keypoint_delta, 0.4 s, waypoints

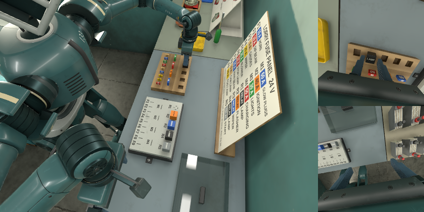R -110 475 109, 0 100 0, -21 0 -98, 110. L 123 662 730, 0 100 0, -23 0 -97, 37. Base. Camera 726, -1 82 57, 100 2 0

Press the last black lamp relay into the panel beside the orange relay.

R500500500 L500522500 B500500500
